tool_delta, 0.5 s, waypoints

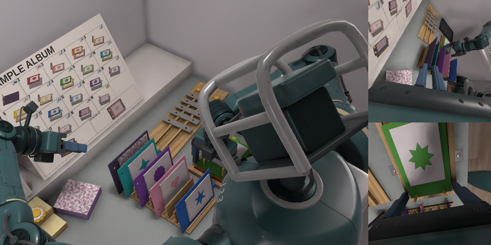R 86 999 828, -1 100 0, 81 1 -58, 110. L -262 853 769, 69 61 39, 72 -54 -43, 14. Base. Camera 1037, 0 70 71, 100 0 0

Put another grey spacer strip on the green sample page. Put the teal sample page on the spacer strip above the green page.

R503494469 B500500500
